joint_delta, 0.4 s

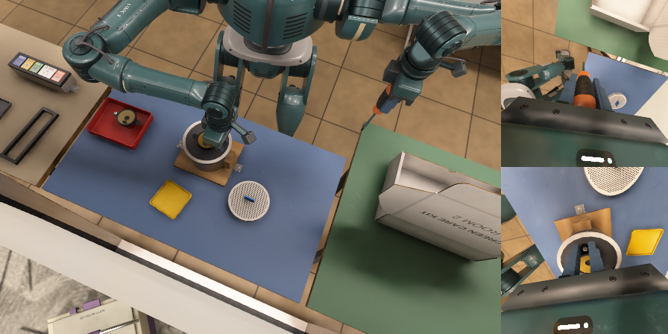R joints 85 30 -90 115 -95 90 8, 375 -75 123, -1 -1 -100, 97 -23 0, 17. L joints 136 82 -106 135 -65 106 135, 274 310 286, -1 0 -100, 99 -17 -1, 29. Torso joints 388. Base. Camera 754 24 903, -39 -1 -92, -16 99 5

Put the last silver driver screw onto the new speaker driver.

R517623524582529519458505 L500500500500501500500471 B500500500
